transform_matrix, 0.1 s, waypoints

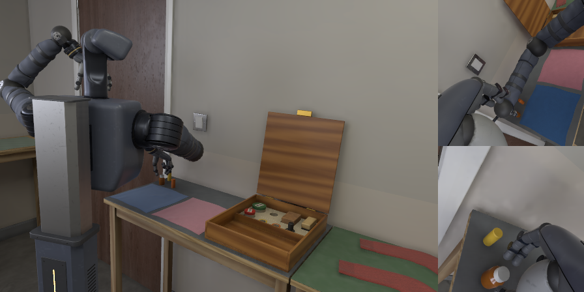R 593 2 62, 0 0 -100, 75 -67 0, 35, tips 15 22 124, 23 73 125, 6 72 125, -10 40 65, -21 39 59. L 300 181 483, -1 -4 -100, -47 88 -3, 96, tips 15 12 123, 21 -106 124, 4 -106 125, -13 -107 122, -28 -104 102. Base. Camera -856 -607 564, 95 21 -22, 23 -97 6
right matrix: 0.667 0.745 -0.002 0.593 0.745 -0.667 0.001 0.002 -0.001 -0.002 -1.000 0.062; gripper: 0.035; thumb: 0.015 0.022 0.124; index: 0.023 0.073 0.125; middle: 0.006 0.072 0.125; ring: -0.010 0.040 0.065; little: -0.021 0.039 0.059
left matrix: -0.881 -0.473 -0.011 0.300 -0.473 0.880 -0.043 0.181 0.030 -0.033 -0.999 0.483; gripper: 0.096; thumb: 0.015 0.012 0.123; index: 0.021 -0.106 0.124; middle: 0.004 -0.106 0.125; ring: -0.013 -0.107 0.122; little: -0.028 -0.104 0.102
base: 0.000 0.000 0.000

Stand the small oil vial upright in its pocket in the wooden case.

right matrix: 0.667 0.745 -0.001 0.593 0.745 -0.667 0.001 0.001 0.000 -0.002 -1.000 0.050; gripper: 0.032; thumb: 0.015 0.023 0.124; index: 0.023 0.071 0.125; middle: 0.006 0.071 0.125; ring: -0.010 0.040 0.066; little: -0.021 0.040 0.059
left matrix: -0.881 -0.473 -0.011 0.300 -0.472 0.880 -0.043 0.180 0.030 -0.033 -0.999 0.482
